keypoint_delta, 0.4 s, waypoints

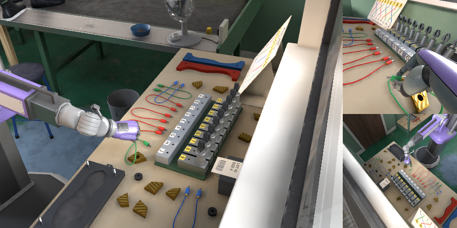R -187 899 1044, 7 89 46, 98 -14 12, 0, tips 16 39 122, 16 63 122, 7 32 72, -8 28 65, -17 31 57. Base. Camera 962, -3 61 79, 100 4 0

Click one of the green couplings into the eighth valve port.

R515478514506516459514512465t500508497i501491498m500500499r500501498l501499502 B500500500
